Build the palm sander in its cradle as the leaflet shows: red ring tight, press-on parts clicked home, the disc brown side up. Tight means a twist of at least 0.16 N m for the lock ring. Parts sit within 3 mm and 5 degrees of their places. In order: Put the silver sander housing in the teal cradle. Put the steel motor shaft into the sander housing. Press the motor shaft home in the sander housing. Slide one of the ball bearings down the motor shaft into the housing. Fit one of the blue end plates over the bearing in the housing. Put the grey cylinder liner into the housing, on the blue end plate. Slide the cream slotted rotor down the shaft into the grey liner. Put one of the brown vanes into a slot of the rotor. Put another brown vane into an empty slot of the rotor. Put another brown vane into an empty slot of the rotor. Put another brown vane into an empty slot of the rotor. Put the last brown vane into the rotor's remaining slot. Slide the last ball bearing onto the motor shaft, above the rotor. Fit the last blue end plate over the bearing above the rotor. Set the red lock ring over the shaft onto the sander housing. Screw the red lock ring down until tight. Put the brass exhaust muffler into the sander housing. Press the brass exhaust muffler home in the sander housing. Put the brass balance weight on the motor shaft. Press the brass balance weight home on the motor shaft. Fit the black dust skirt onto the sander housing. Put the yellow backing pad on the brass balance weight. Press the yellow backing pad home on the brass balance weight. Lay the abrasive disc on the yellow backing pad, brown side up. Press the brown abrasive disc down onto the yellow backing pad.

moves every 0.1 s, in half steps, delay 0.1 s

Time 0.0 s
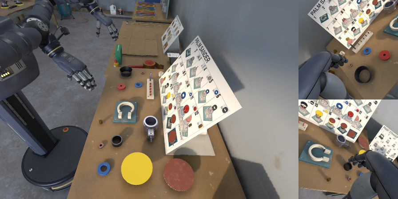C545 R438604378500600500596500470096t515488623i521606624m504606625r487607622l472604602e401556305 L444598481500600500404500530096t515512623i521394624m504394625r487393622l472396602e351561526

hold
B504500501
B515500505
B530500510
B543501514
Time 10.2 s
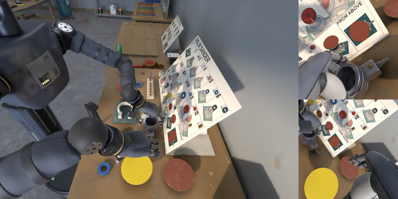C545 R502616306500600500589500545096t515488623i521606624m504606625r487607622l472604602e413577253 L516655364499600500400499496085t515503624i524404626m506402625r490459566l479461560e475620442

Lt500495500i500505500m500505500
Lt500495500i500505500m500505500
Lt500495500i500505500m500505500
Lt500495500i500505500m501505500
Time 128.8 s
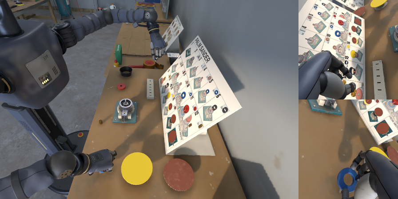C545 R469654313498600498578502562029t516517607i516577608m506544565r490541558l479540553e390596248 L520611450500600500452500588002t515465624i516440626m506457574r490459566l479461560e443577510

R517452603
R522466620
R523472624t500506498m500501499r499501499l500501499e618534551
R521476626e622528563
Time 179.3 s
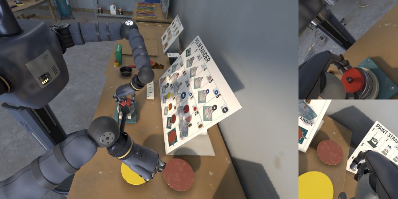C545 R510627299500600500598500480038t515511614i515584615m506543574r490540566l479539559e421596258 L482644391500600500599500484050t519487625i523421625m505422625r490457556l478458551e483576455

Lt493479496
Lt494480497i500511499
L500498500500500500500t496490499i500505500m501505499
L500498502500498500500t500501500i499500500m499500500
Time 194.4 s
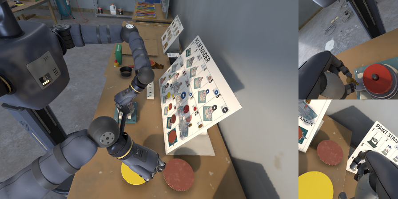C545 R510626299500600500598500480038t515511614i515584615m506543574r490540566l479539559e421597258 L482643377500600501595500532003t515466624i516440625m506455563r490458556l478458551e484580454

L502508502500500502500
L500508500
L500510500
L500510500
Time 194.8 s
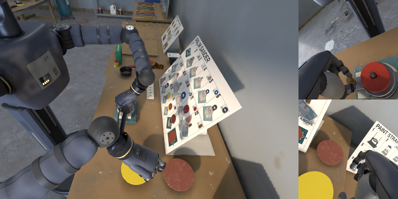C545 R510626299500600500598500480038t515511614i515584615m506543574r490540566l479539559e421597258 L482645377499600501595501532003t515466624i516440625m506455563r490458556l478458551e484582454

L500508500
L500508500
L500510500
hold
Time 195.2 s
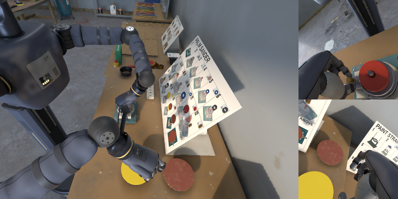C545 R510626299500600500598500480038t515511614i515584615m506543574r490540566l479539559e421597258 L482648377499600501595501532003t515466624i516440625m506455563r490458556l478458551e484583453

hold
hold
Lt501495499i501505499
L500498500t500499500i500500501
Lt500502500i500498500
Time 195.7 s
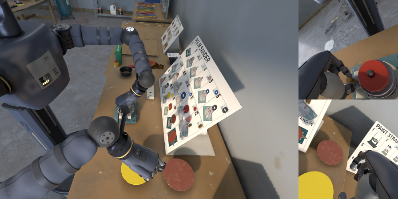C545 R510626299500600500598500480038t515511614i515584615m506543574r490540566l479539559e421597258 L482647377499600501595501532004t516466624i516439626m506455563r490458556l478458551e484583453

L500496500t500503500i500498500
L498484500t500504500i500497499
L498468500t500508500i499492500m500500502r500501502l500501501
L500458500t500515500i499485500m500503504r501503503l501503503
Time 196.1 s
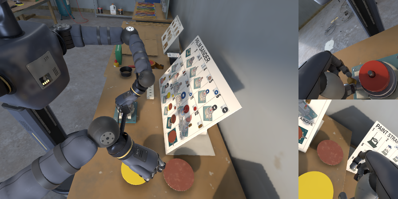C545 R510627299500600500598500480038t515511614i515584615m506543574r490540566l479539559e421597258 L482645377499600501595501532009t515470624i516437626m506455563r490458556l478458551e484582454

L500454502500498500500t500518500i499483500m500500505r500501506l501502506e499472504
L501464504502488500500m500500506r500501504l501501504
L501480506504476499500m500500506r500500503l500500502
L500494510504462499500m500500506r500500502l500500502
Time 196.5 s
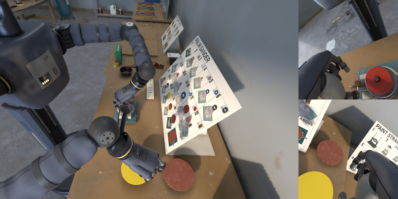C545 R510626299500600500598500480038t515511614i515584615m506543574r490540566l479539559e421597258 L482637378499600502593500537035t515487624i515419626m506456569r490460561l479460556e483577457

L502498512504450497500i500499500m500500504r500500502e487484545
L503500516506444497500r500500502
L501500516506442497500r500500502l500500502
L500502514506440497500r500500502
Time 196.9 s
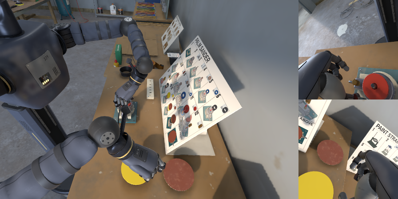C545 R510626299500600500598500480038t515511614i515584615m506543574r490540566l479539559e421597258 L482636381499600505573497569037t515489624i515418626m506456574r490460564l478460558e480574467

L500502514505440495500r500500502e479470542
L500500514505442495500
L500500514505442493500l501501501
L502500514505446493500
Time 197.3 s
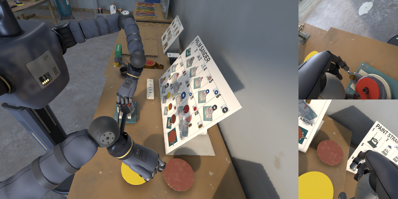C545 R510626299500600500598500480038t515511614i515584615m506543574r490540566l479539559e421597258 L483637384500599510531490595037t515489624i515418626m506456574r490460566l478461559e475567476

L502502512505452495500
L499508508503464495500e489468506
L499514504502476498500
L500522502
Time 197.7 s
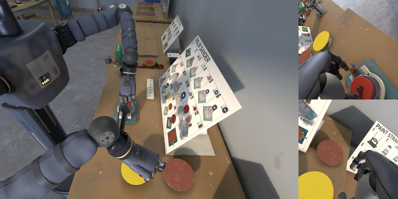C545 R510626299500600500598500480038t515511614i515584615m506543574r490540566l479539559e421597258 L483638386500599512505488599037t515489624i515418626m506456574r490460566l479461560e473561478

L500528502
L500524502
L500516500500500498500
L500516500
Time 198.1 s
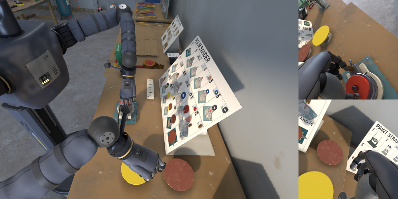C545 R510626299500600500598500480038t515511614i515584615m506543574r490540566l479539559e421597258 L483642386500599512502488599037t515490624i515418625m506456574r490460566l479461560e473563477

L500520502
L500526502t500497500
L501532504i500497500
L501536504t500495500i500495500
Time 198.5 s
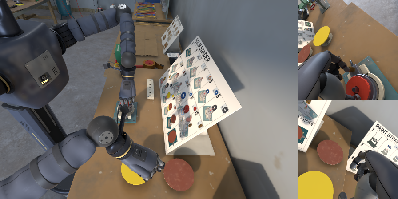C545 R509626299500600500598500480038t515511614i515584615m506543574r490540566l479539559e421597258 L483643385501599512501488599039t515493624i515422625m506456574r490460566l479461560e474563477

L501538506t500493500i500494500
L501540508503500504500t500491501i500493501
L502536510t500489501i500491501
L502526510t500488501i500490501
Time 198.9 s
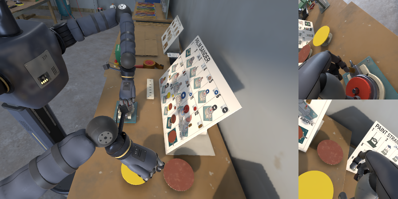C545 R509626299500600500598500480038t515511614i515584615m506543574r490540566l479539559e421597258 L483643385501599512501488599040t515494624i515422624m506456574r490460566l479461560e474563476

L502512510t500488500i500490501e497500507
L501494506t500488500i500490501e495492507
L500476502t500490500e493486507
L500466498t500498500i500496500
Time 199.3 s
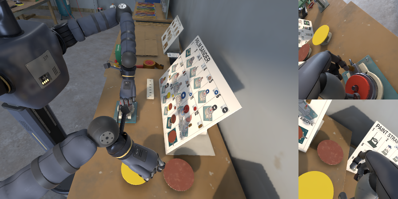C545 R510627299500600500598500480038t515511614i515584615m506543574r490540566l479539559e421597258 L483642386500599513501487599034t515484624i515413626m506456574r490460566l479461560e473562477

L498468498t500503500i500504500
L498482502t500506500i500506500
Lt500505500
hold
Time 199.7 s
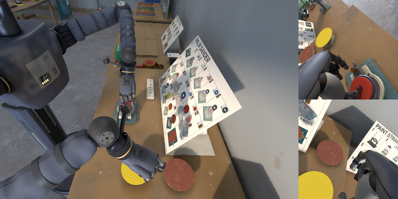C545 R510626299500600500598500480038t515511614i515584615m506543574r490540566l479539559e421597258 L483636386500599513502487599035t515487625i515416626m506456574r490460566l479461560e472560478

Lt500502500i500501500
L500496500t500496500i500503500
L500482500i500504500
L505466507500494498500i500504500
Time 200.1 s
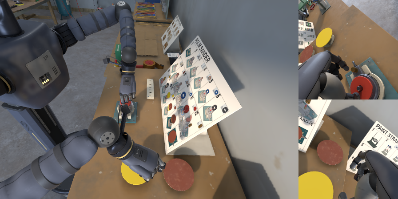C545 R510626299500600500598500480038t515511614i515584615m506543574r490540566l479539559e421597258 L483635386500599513502487599032t515485625i515419626m506456574r490460566l479461560e472560478

L521462529497480494500t500496500i500505500
L537466553494464491500t500496500i500505500
L551478573492450487500t500495499i500506499e444490568
L559486585489442486500t501480496i502520496m500500498r500499498l500499498e437500573
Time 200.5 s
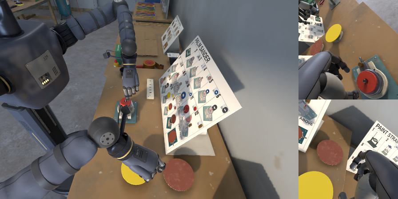C545 R510627299500600500598500480038t515511614i515584615m506543574r490540566l479539559e421597258 L489628394503599510482490598026t515481625i515424626m506456574r490460566l479461560e463557489

L561490589490438488500t501494499i501507499m500501500r500499500l500500499e440534577
L563492589488436488500t500504501i500496501m500500501l500499500
L566494590488436488500r500500501l500500501
L565492588488436488500i499493501
